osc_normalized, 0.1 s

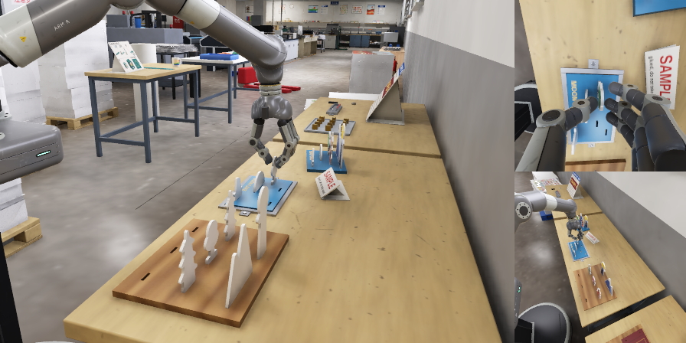R 541 527 89, 8 1 -100, 99 6 8, 10, tips 0 -16 174, 30 22 178, 0 17 177, -30 22 178. Camera 901 -547 439, -34 88 -33, 93 36 2

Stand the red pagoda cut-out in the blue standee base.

[0.005, -0.090, 0.072, 0.000, 0.000, 0.000, 0.77, 0.000, 0.000, 0.000, 0.000, 0.000, 0.000, 0.000, 0.006, 0.002, 0.000, 0.000, 0.000]
